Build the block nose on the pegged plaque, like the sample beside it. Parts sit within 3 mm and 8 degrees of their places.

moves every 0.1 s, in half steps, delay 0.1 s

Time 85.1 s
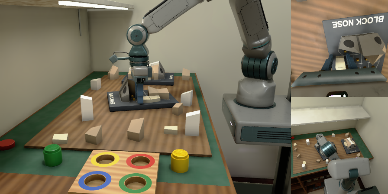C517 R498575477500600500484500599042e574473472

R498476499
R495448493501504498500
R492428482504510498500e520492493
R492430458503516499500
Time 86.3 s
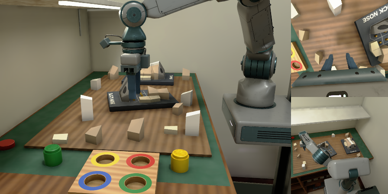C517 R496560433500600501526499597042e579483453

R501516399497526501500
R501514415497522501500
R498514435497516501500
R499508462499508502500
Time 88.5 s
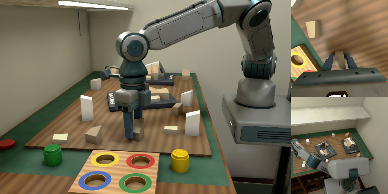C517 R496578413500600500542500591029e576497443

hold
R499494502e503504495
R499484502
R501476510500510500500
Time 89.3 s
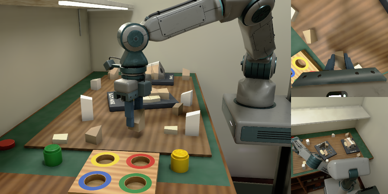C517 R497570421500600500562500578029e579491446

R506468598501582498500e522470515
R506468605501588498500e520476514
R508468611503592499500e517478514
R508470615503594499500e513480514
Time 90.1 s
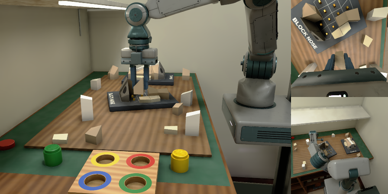C517 R499558467501600500592499460029e584482452

R507482608503590499500e479508504
R503486599503584499500e473512503
R502492589502578501500e470514504
R502500577501568503500e470514504
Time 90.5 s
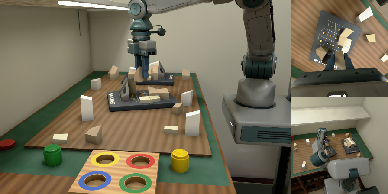C517 R500554488501600500549499413029e579484453

R499506562499556502500e471516502
R498508540500538500500e478514501
R499506518
R500500504502504501500
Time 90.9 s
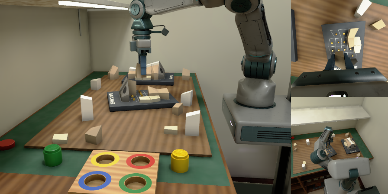C517 R500555500500600499516499401029e574487453

R500498500
hold
R498518499
R498552499
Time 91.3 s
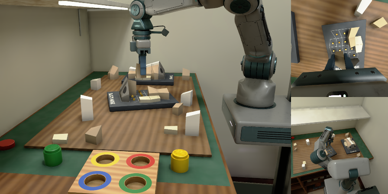C517 R500555500500600500515500401029e574487453

R498570499
R498566499501500503500
R498548499
R500530500
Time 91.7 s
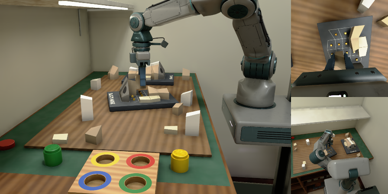C517 R500569500499600500515500401029e571491451

R498518499
R499512502
R499510502
hold
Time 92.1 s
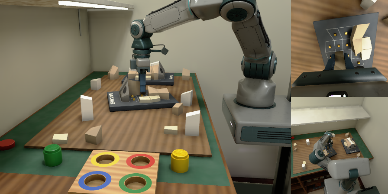C517 R500573500499600500515501401029e570492450

hold
R500502500500500500513
hold
hold
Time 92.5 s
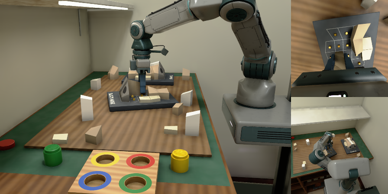C517 R500573500499600500515501401042e570492450

hold
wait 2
R500482500e501500498
R500464500
R500448500
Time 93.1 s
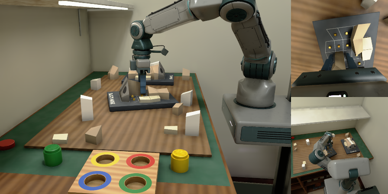C517 R499571500499600500515501401042e571492450

R502444504
R515446518498502499500
R532456537498504499500
R546468556500506500500
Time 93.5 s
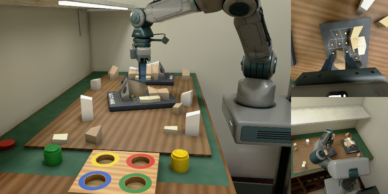C517 R502560502499600500514500401042e575486453

R553478572500508500500
R561488586501510498500e504476525
R565494595499510497500e497478529
R570502598500510500500
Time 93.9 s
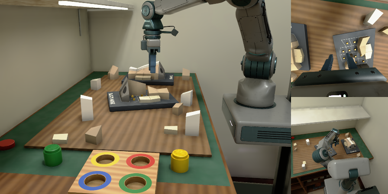C517 R513556518499600500508500400042e576480459

R574506605500512500500
R576510608501512498500
R575512610501512498500
R573514609501512498500
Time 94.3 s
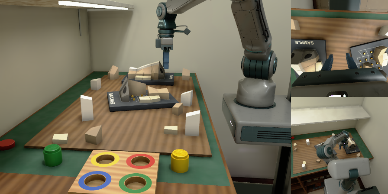C517 R529557540499600500500500400042e573475470

R573514609501512498500
R569514604500512500500
R568516599500512500500
R561516590501510498500
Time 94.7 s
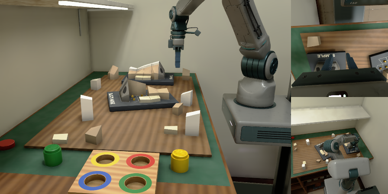C517 R544560563499600499491499400042e568471486

R554514582501508498500
R544510567502508501500
R535508552502506501500
R518506529
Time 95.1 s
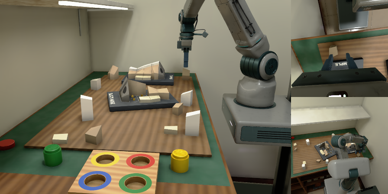C517 R555563579499600499485499401042e565470500

R506502510
hold
hold
R499522502
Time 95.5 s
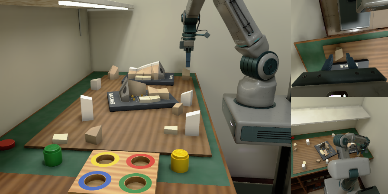C517 R556564581499600500484500401042e564470501

R496542502500502500500
R496552502
R497548501
R500538500
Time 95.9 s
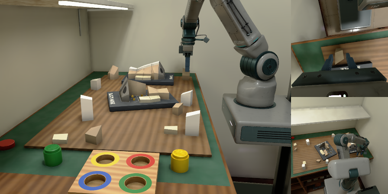C517 R556572582500600500483500401042e560472504

R500526500
R500512500
hold
hold
